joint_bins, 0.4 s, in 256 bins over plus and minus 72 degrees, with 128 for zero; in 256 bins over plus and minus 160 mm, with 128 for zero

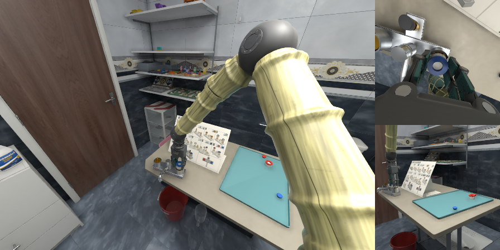R joints 132 -2 29 105 -35 -35 73, 685 49 99, 1 1 -100, -36 -93 -1, 41. Torso joints 631. Base. Camera 140 0 703, 86 0 -51, 0 -100 0

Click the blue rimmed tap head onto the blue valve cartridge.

128 128 128 128 128 128 128 141 128 128 128 128
